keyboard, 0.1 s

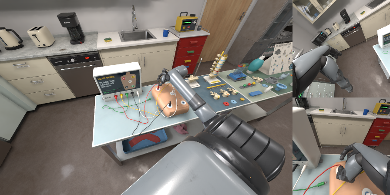R 98 525 636, -50 86 -3, 6 7 100, 9, tips 17 29 108, 26 64 109, 6 44 75, -13 40 66. L -515 64 130, 0 100 0, 59 0 -81, 96, tips 17 13 122, 29 -106 123, 6 -107 125, -18 -107 121. Base. Head -36 47. Camera 662, 0 74 68, 100 0 0

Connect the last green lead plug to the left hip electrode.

R> a2 r2 s6 i1 q1 l4 x6 thumb 0 1 0 index -1 -1 0
